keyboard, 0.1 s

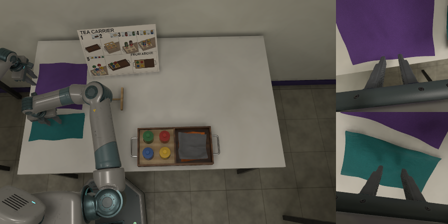R -625 1349 393, 0 100 -1, 98 0 18, 49. L -771 1335 640, 1 100 0, 1 0 -100, 33. Base. Camera 1417, 0 95 32, 100 0 0

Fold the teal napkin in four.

R> a1 f11 s1 e1
